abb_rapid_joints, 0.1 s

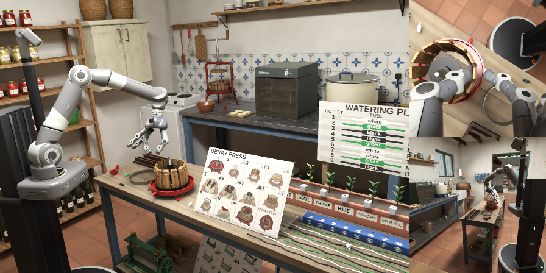R joints -63 31 -27 90 -34 97 -172, 473 278 224, -5 -44 -90, -100 -1 6, 19, tips 0 -22 176, 30 124 157, 0 20 178, -30 123 158. Torso joints 718. Base. Camera 1148 -1281 799, -24 92 -30, 97 23 -8
MoveAbsJ [-62.9,31.0,-27.4,89.8,-34.2,96.6,-172.4], vmax, fine, tool0;
g_MoveTo 18.9;
Set_thumb [0.0,-22.2,176.1];
Set_index [30.3,124.4,157.0];
Set_middle [0.0,20.0,178.3];
Set_ring [-30.3,123.3,158.3];
Set_torso [717.9];
Set_base [0.0,0.0,0.0];

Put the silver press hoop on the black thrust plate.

MoveAbsJ [-62.9,31.0,-27.4,89.9,-34.2,96.5,-172.4], vmax, fine, tool0;
g_MoveTo 120.5;
Set_thumb [0.0,-86.2,176.1];
Set_index [30.3,120.4,159.0];
Set_middle [0.0,82.0,178.3];
Set_ring [-30.3,121.3,159.3];
